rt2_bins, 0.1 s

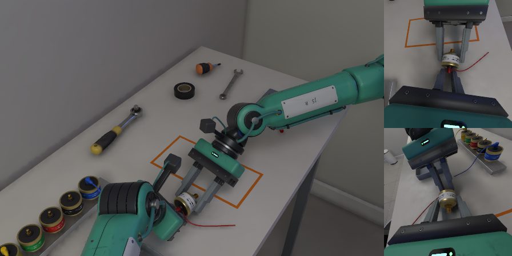R 605 -75 25, 15 80 -58, 98 -18 0, 44. L 615 -28 23, 7 -61 -79, -96 17 -21, 17. Camera 298 357 674, 44 -62 -65, -82 -57 0

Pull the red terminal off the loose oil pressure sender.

0 128 128 128 128 128 128 177 128 128 128 128 129 128 216
